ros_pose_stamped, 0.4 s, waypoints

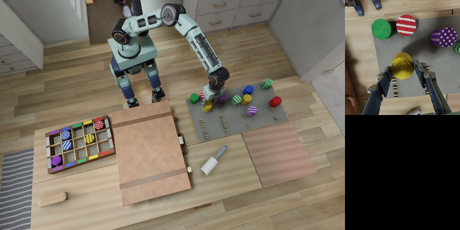R 576 290 143, 0 0 -100, 4 100 0, 54. Base. Camera 908 -104 1116, -34 16 -93, 44 90 -1
pose: {position: {x: 0.5761, y: 0.2902, z: 0.1428}, orientation: {x: -0.020, y: -1.000, z: 0.000, w: 0.000}}
gripper: {position: 0.0535}
base: {forward: 0.0000, left: 0.0000, turn_left: 0.000}

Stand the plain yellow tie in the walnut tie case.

pose: {position: {x: 0.5664, y: 0.1741, z: 0.2270}, orientation: {x: -0.070, y: -0.998, z: 0.000, w: 0.001}}
gripper: {position: 0.0478}
base: {forward: 0.0000, left: 0.0002, turn_left: 0.000}
